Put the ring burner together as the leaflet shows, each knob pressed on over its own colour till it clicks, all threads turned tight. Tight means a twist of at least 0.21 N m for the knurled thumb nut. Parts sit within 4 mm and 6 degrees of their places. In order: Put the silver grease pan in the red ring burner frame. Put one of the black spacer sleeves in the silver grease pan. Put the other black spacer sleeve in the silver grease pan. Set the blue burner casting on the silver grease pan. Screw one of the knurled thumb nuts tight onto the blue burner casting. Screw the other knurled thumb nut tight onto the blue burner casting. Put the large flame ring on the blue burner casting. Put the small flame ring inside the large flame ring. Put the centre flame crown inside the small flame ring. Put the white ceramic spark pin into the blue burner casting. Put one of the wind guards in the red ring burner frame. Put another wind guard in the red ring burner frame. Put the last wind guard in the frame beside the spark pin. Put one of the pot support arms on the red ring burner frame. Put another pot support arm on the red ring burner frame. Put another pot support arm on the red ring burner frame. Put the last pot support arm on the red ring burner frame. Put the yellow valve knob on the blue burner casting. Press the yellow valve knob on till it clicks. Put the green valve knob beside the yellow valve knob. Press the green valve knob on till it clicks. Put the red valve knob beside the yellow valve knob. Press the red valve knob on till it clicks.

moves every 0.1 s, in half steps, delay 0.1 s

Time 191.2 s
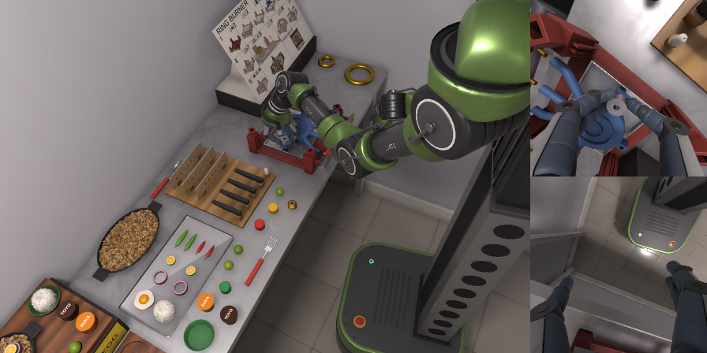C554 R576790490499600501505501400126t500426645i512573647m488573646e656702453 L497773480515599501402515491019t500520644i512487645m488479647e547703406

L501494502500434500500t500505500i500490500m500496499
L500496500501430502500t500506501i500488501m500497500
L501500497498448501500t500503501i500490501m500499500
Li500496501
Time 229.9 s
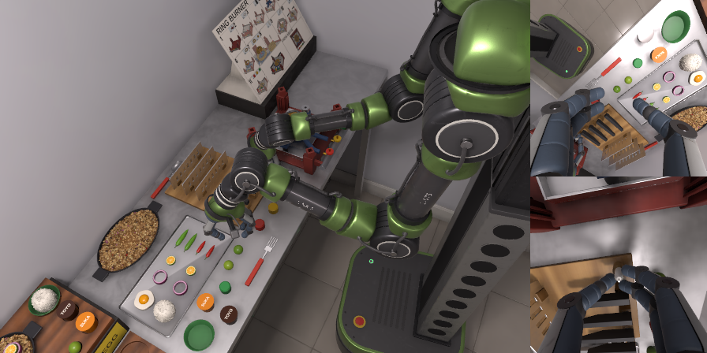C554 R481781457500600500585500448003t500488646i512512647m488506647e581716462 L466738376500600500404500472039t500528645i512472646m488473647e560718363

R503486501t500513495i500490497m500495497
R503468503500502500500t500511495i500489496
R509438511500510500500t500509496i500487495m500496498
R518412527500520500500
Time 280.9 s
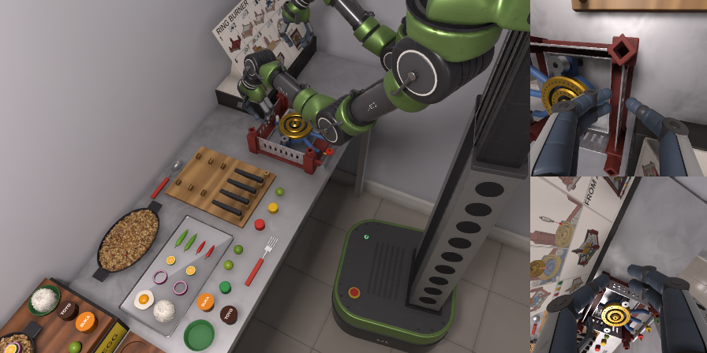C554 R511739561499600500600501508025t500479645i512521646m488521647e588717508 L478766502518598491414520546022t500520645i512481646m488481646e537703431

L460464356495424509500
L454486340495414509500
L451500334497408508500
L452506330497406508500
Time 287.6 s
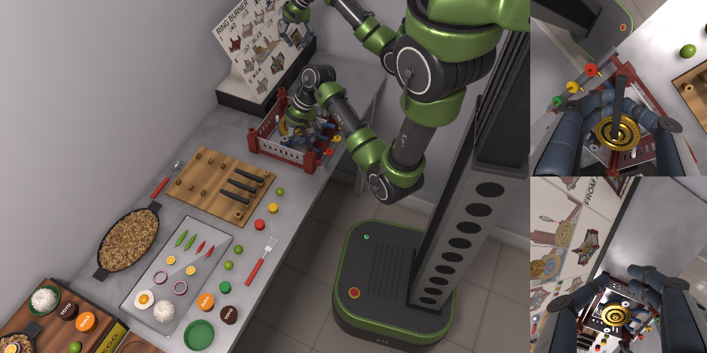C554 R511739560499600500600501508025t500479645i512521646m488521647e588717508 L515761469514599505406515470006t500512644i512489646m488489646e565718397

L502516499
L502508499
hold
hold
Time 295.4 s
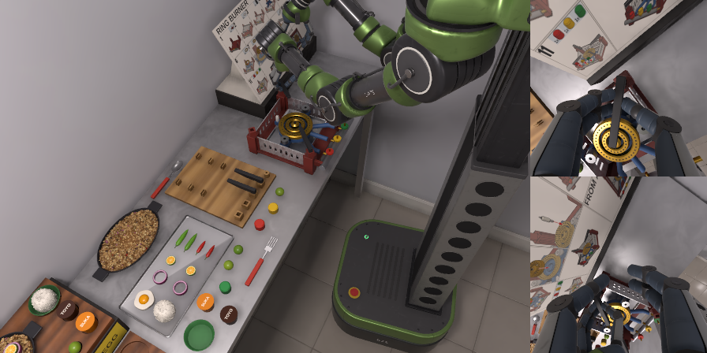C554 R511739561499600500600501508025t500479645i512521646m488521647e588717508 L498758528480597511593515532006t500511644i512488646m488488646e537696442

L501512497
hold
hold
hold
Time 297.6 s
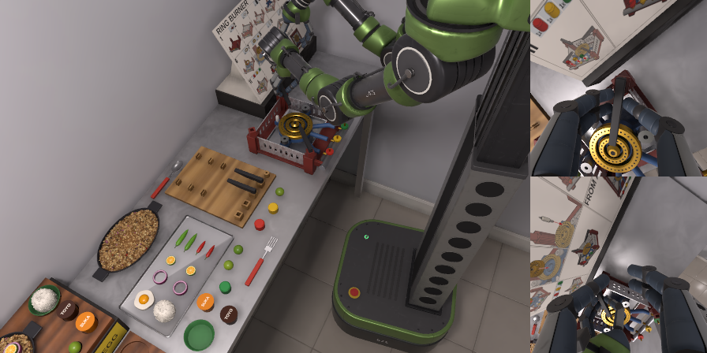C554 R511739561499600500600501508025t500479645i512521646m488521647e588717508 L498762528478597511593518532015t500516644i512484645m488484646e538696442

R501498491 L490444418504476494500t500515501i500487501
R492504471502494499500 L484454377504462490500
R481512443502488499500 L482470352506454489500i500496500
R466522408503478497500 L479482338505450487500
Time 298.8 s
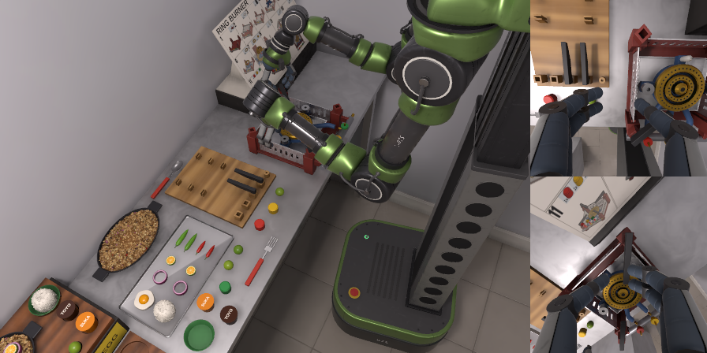C554 R493751515503600505589495545025t500479645i512521646m488521647e588717499 L489751460489599506546500589043t500531645i512470647m488470647e558718397

R444538352502466495500 L479490333500446489500
R445540352500466496500 L479492333498446490500
R445538352500466496500 L479492333498446490500
R444538354500464496500 L479492333496446491500
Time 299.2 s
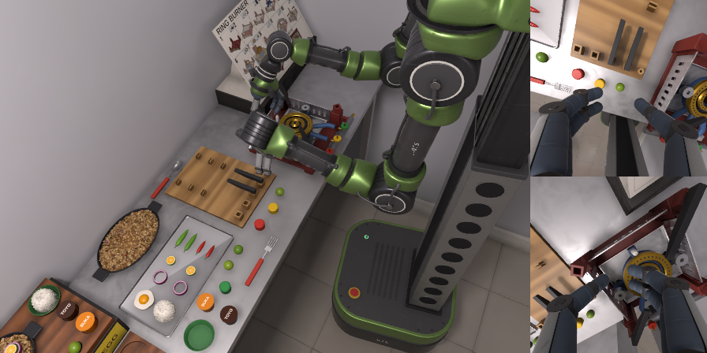C554 R484758491505600507579492561025t500479645i512521646m488521647e580716496 L485750433494600504518497598043t500531645i512470647m488470647e565719391

R444538354500464496500 L479492333496446491500
R444538354500464496500 L478502342494448492500
R444538354500466494500 L480512357495452493500
R444538354500466494500 L487522399496468495500
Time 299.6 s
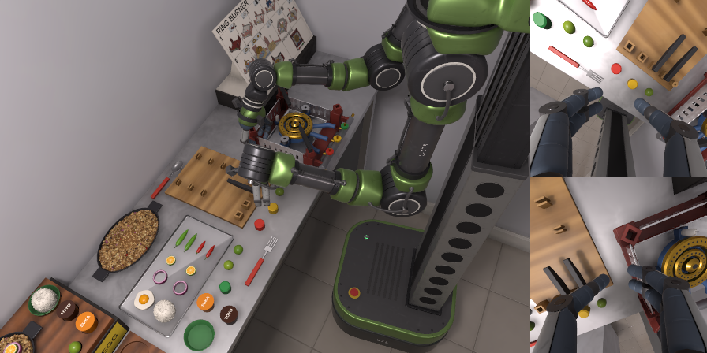C554 R475764468507599510565488575025t500479645i512521646m488521647e568712490 L482750408498600501489498599043t500531645i512470647m488470647e568719390

R445540356500466494500 L494524444497482497500
R452546366500468496500 L500518478
R459552385500472496500
R473548424499480498500 L502504499
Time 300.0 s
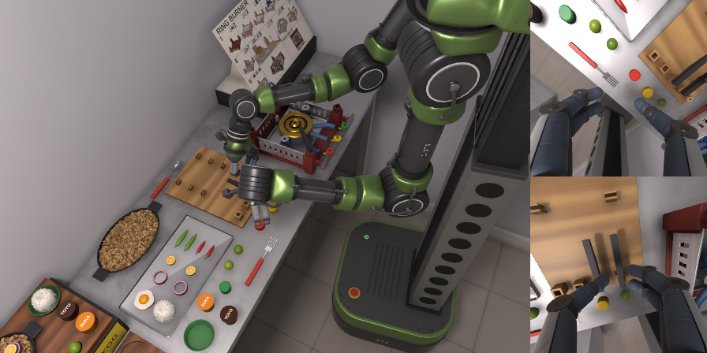C554 R466772446509599512550485585025t500479645i512521646m488521647e553703480 L481753401500600500481500598043t500531645i512470647m488470647e568719390

R486538460
R497524486498496501500
hold
hold
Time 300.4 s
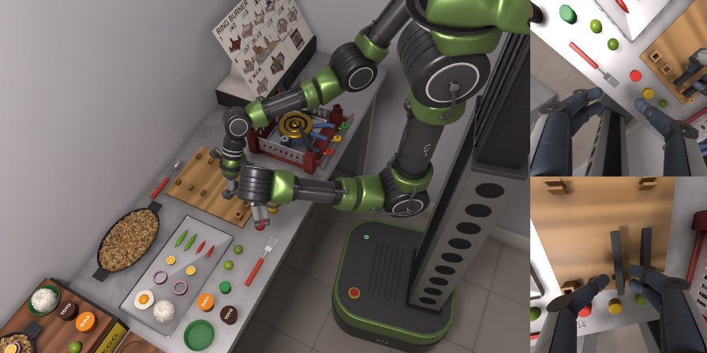C554 R464777441509599512546485587025t500479645i512521646m488521647e548699477 L481754401500600500481500598043t500531645i512470647m488470647e568719390

hold
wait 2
L503498501
R503498503 L503498503
R502498506 L504498505
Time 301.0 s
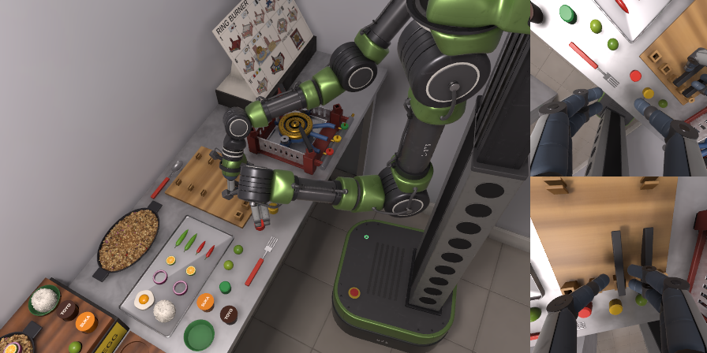C554 R464777441509599512546486587025t500479645i512521646m488521647e548699477 L481754401500600500481500598043t500531645i512470647m488470647e568719390

hold
hold
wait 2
R508504503499500498500
R512510504498500496500
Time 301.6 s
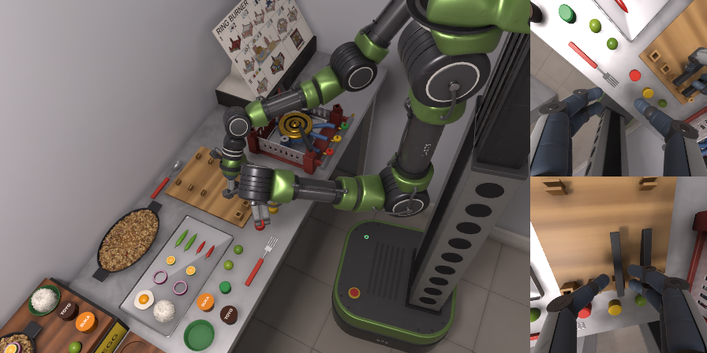C554 R464777442509599512546486587025t500479645i512521646m488521647e548699477 L481754401500600500481500598043t500531645i512470647m488470647e568719390

R512514504
R510514503
R505510502
hold
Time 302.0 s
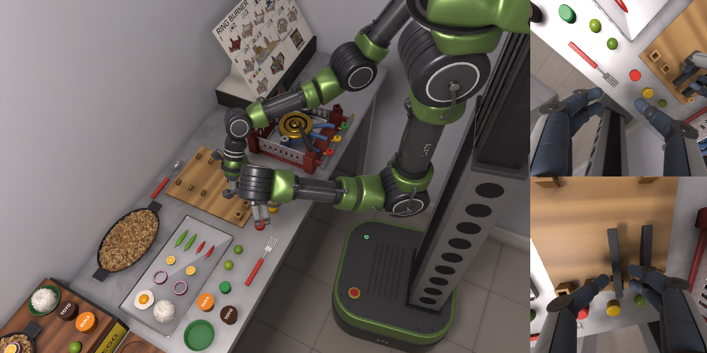C554 R466779442510599511546485588025t500479645i512521646m488521647e548699477 L481754401500600500481500598043t500531645i512470647m488470647e568719390

hold
hold
hold
R503500501t500504501i500496501m500495500
R500502500
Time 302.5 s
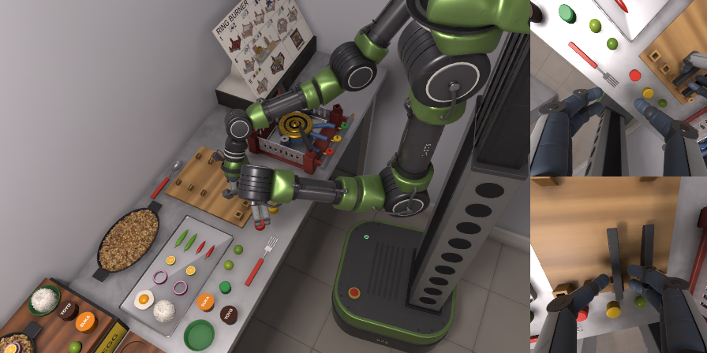C554 R466780442510599511546485588025t500479645i512521646m488521647e548699477 L481754401500600500481500598043t500531645i512470647m488470647e568719390

R500506500499500503500t500505500i500496500m500495500
R500506500t500506500i500494500m500495500
Rt500506500i500494500m500495500
R503502501t500506500m500495500
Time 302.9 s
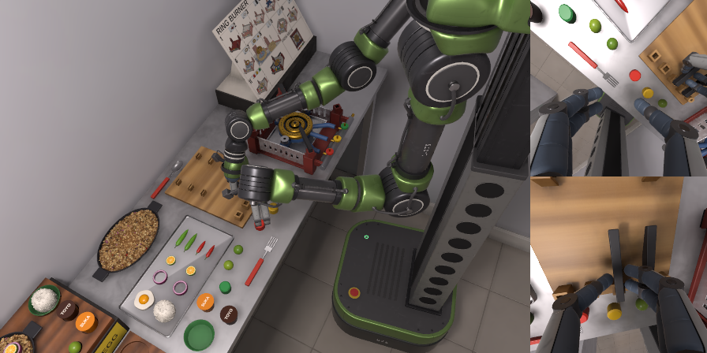C554 R465781442509599511546486588011t500486646i512514647m488514647e547699477 L481754401500600500481500598043t500531645i512470647m488470647e568719390

Rt500501500i500494500m500494500
Rt500506497i500495498m500495498
Rt500518491i500486494m500487494
Rt500528484i500479489m500479489
Rt500530482i500477488m500477488
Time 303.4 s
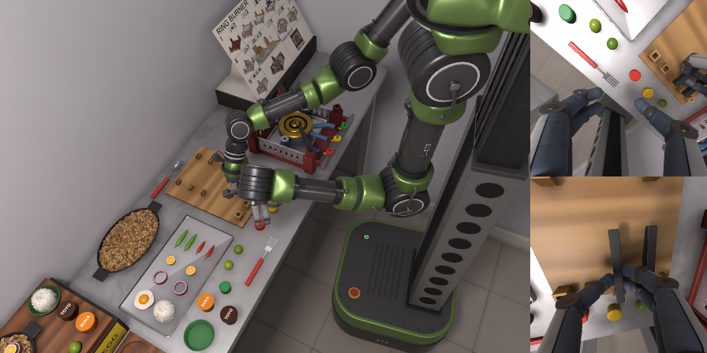C554 R465781442509599511546486588007t500488645i512512647m488512647e547699477 L481754401500600500481500598043t500531645i512470647m488470647e568719390

R503496501i500477488
R503486501
R503470503499498498500
R505442507497486499500m500477488
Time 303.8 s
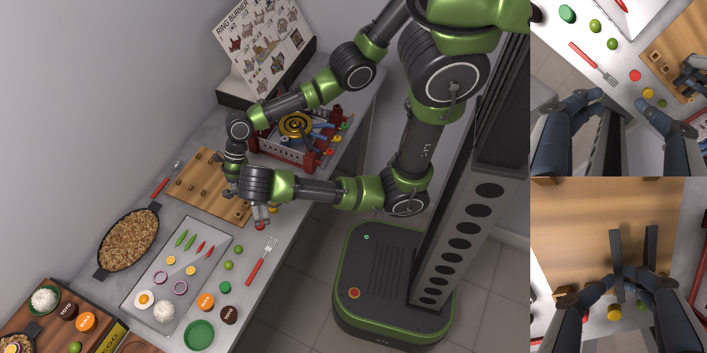C554 R465781442509599511546486588005t500489644i512511647m488511646e548699477 L481754401500600500481500598043t500531645i512470647m488470647e568719390

R508420514495468498500
R511426528491440495500
R512446539489418494500
R512464545486402493500
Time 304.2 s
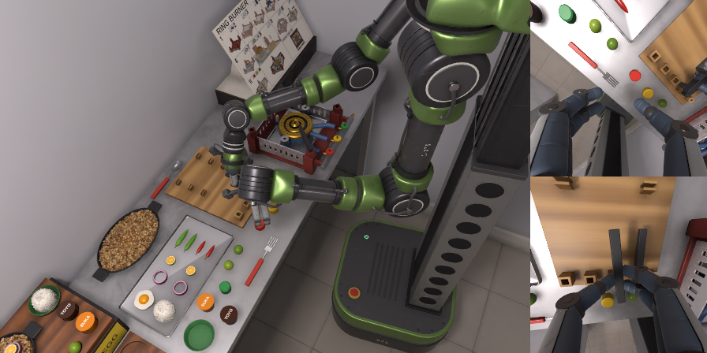C554 R466770444509599510528488595005t500489644i512511647m488511646e548700480 L481754401500600500481500598043t500531645i512470647m488470647e569719390

R511474547484394493500 L501498502
R511476547482392494500
R513478547482392494500
R508480546484392498500
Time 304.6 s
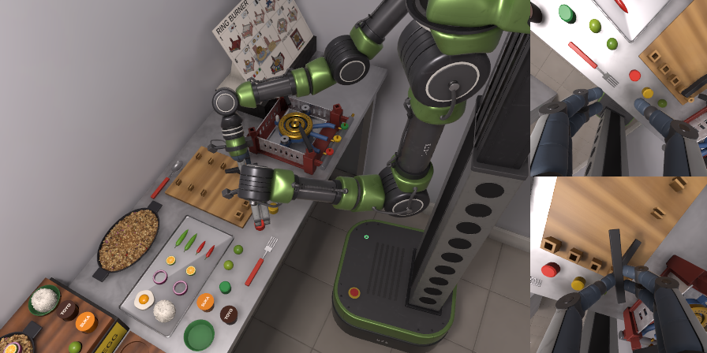C554 R467767451508599507479495598005t500489644i512511647m488511646e543696482 L481754401500600500481500598043t500531645i512470647m488470647e568719390

R501482545486392503500
R484486541488392513500
R467490540490394523500
R454492536493396531500
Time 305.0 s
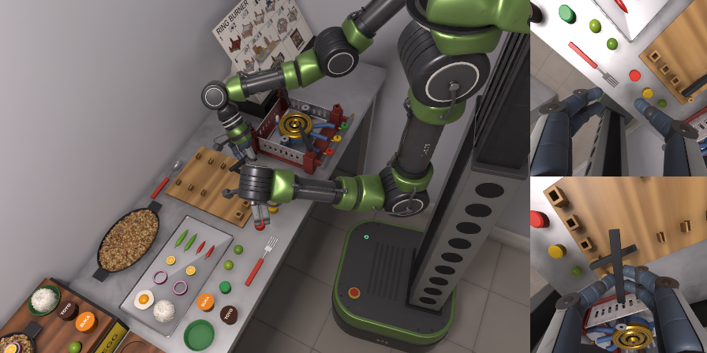C554 R467764458503600503428500569005t500489644i512511647m488511646e536690483 L481754401500600500481500598043t500531645i512470647m488470647e568719390

R452494535497398536500
R457492533501396534500t500528484i500476487
R464490534507396532500
R476486536511394528500
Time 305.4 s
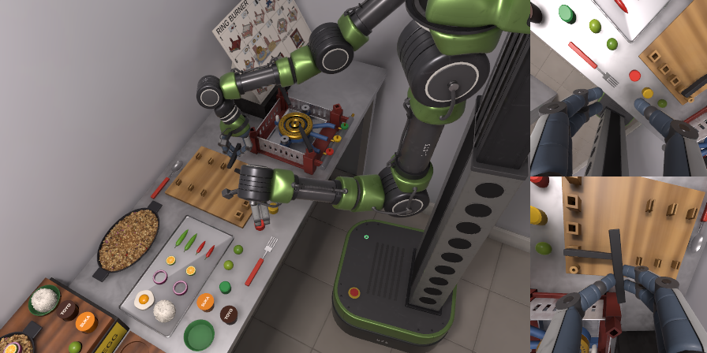C554 R458764464483598496402484513005t500489644i512511646m488511646e534688483 L481754401500600500481500598043t500531645i512470647m488470647e568719390

R486484538514394523500
R500480541517394515500
R512476545518394508500
R529474551522394500500
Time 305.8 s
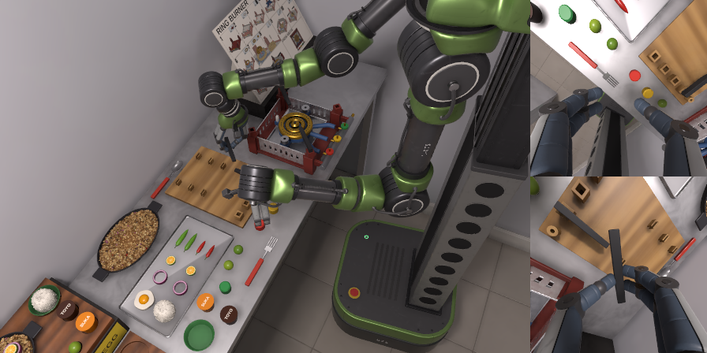C554 R455762469475596490411473463005t500489644i512511646m488511646e537692483 L481754401500600500481500598043t500531645i512470647m488470647e568719390

R546470555523394493500
R567466559520394485500
R583464561518396480500
R592466562512396478500
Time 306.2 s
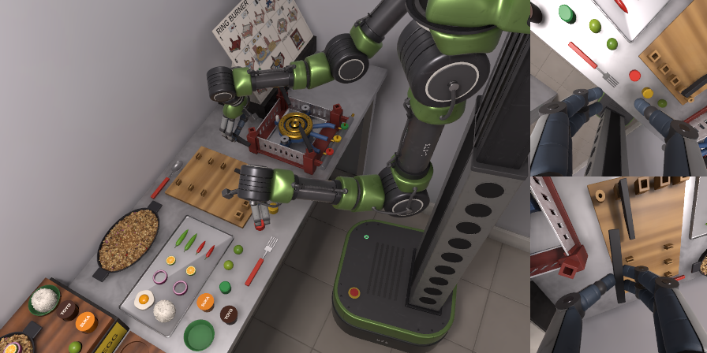C554 R462757478485598488452483414005t500489644i512511646m488511646e548701485 L481754401500600500481500598043t500531645i512470647m488470647e568719390

R587470559507396480500
R568484556503396490500
R547498550499404498500
R527512534497430503500
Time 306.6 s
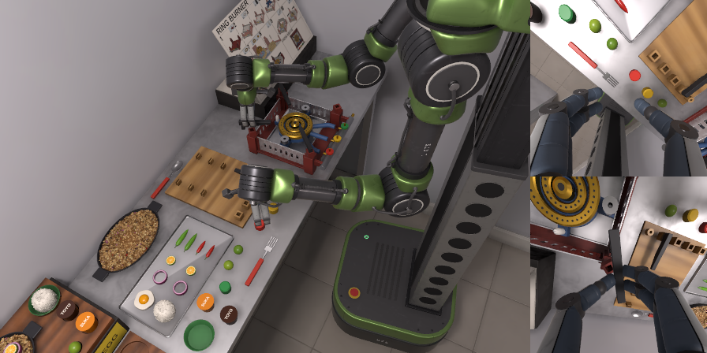C554 R474753487501599488505488401005t500489644i512511646m488511646e561709489 L481754401500600500481500598043t500531645i512470647m488470647e568719390

R514518518499460503500
R508516508
hold
hold
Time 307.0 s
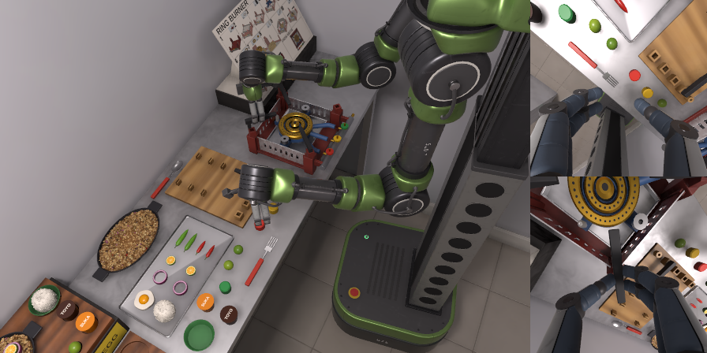C554 R476756490503599487529487405005t500489644i512511646m488511646e565711491 L481754401500600500481500598043t500531645i512470647m488470647e568719390

hold
Rt500527485m500476487
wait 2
R506498500497500497500
R510498498494500496500
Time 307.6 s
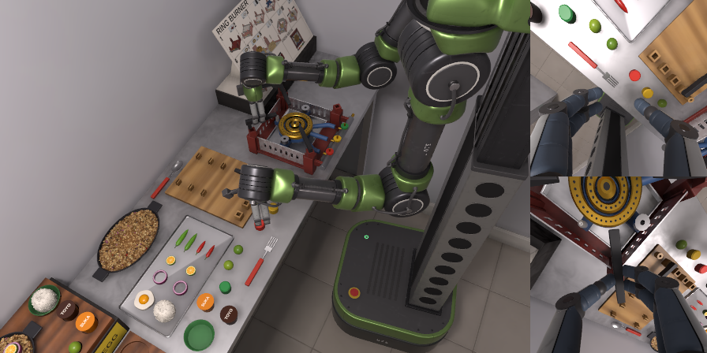C554 R476756491503599488529487405005t500489644i512511646m488511646e565711491 L481754401500600500481500598043t500531645i512470647m488470647e568719390

R511500500494500496500
R509504501
R507510501497500497500
R504514500
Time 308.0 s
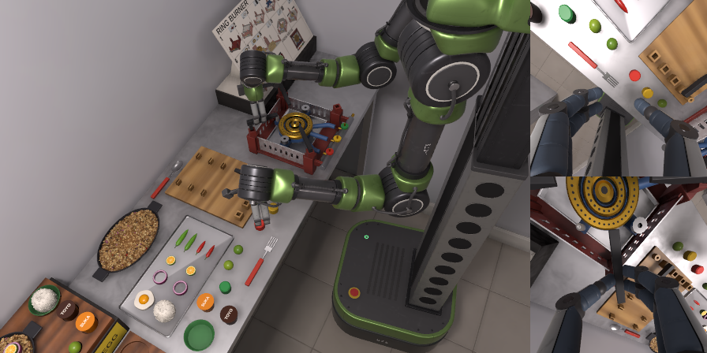C554 R478757490505599485528484405005t500489644i512511646m488511646e565711491 L481754401500600500481500598043t500531645i512470647m488470647e568719390

R503514501
R502512499
hold
hold
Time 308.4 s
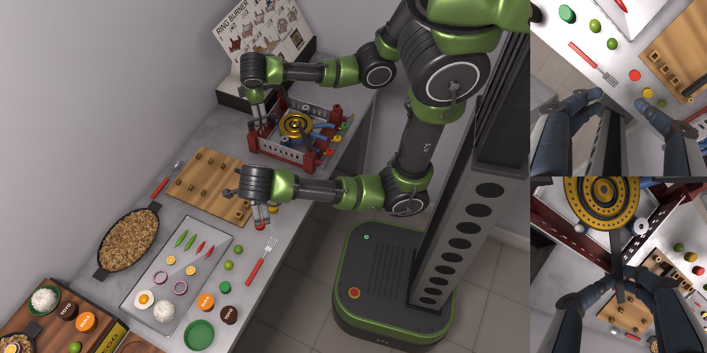C554 R478759490506599484528483406005t500489644i512511646m488511646e565711491 L481754401500600500481500598043t500531645i512470647m488470647e568719390

hold
hold
hold
R503510501501498497500
R503518501500498496500
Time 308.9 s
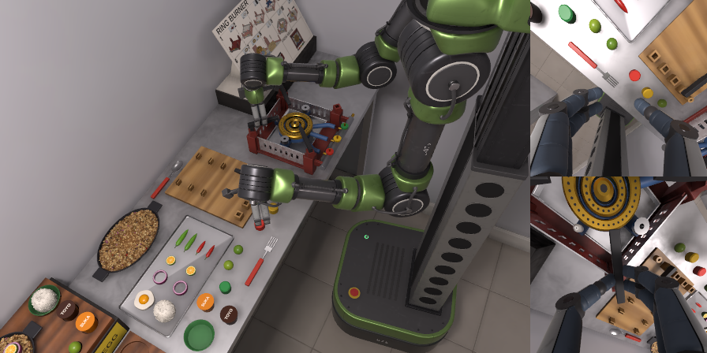C554 R478760490506599484528483406005t500489644i512511646m488511646e565711491 L481754401500600500481500598043t500531645i512470647m488470647e568719390

R500520500500496494500
R500516500
hold
hold
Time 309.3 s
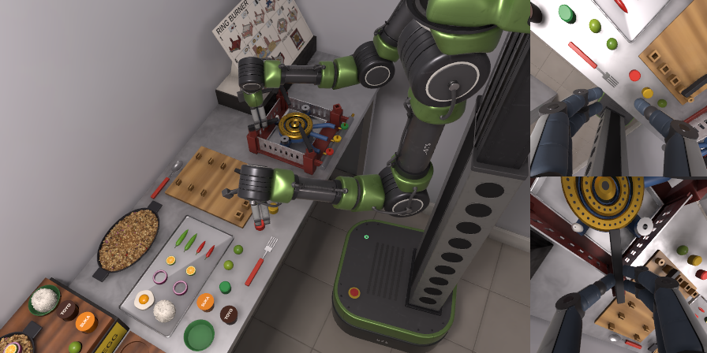C554 R478763490509598484529482406005t500489644i512511646m488511646e564710491 L481754401500600500481500598043t500531645i512470647m488470647e568719390

hold
hold
Rt500514494i500487494m500487495 L488512481500496500500
R504500500500502500500t500500501i500499500m500499500 L471526460498490501500
Rt500498500i500501500m500501500 L450544432497484499500
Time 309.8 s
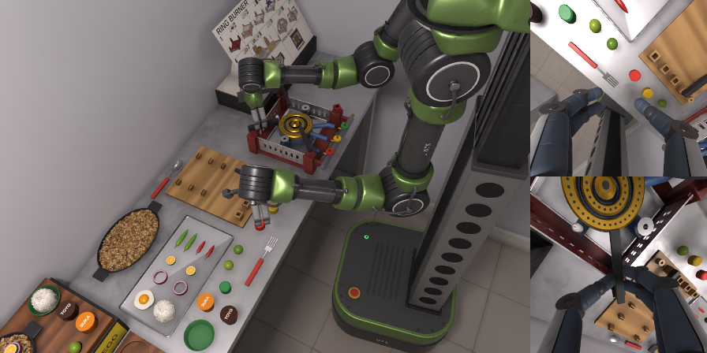C554 R478763490509598484529482406006t500488645i512512647m488511646e564710491 L480754400500600500481500598043t500531645i512470647m488470647e567719389

R502498499t500498500i500502500m500503500 L433558411497480499500
R502486499t500497499i500503499m500503499 L423566397497476499500
R504468498t500493500i500508500m500507500 L418570391496474500500
R508440494502506499500t500492500i500507500m500507500 L418570389496474500500
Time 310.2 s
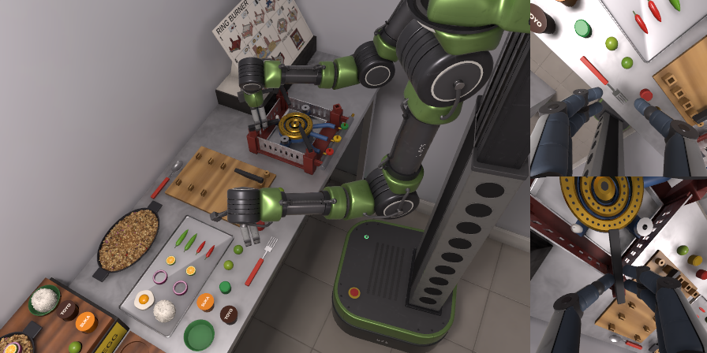C554 R478763490509598484529482406012t500485645i512514647m488514646e564710491 L471762389501600499471501596043t500531645i512470647m488470647e560718388

R514426481502516499500t500494500 L420570390494476500500
R505454444504538500500t500497500 L425574397494478500500
R490498407504558500500 L435576410494480500500
R474534379505572502500 L455566438496486502500
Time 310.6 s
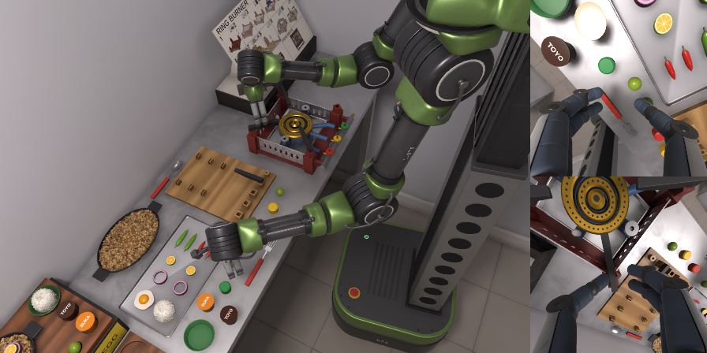C554 R479754485507599485517484403026t500478645i512521647m488521646e562709488 L457776369502600497457504590043t500531645i512470647m488470647e544715381

R465550367503576503500 L477548466
R463556364503578503500 L493528488
R466562371502576504500
R477574397501562502500 L503502501
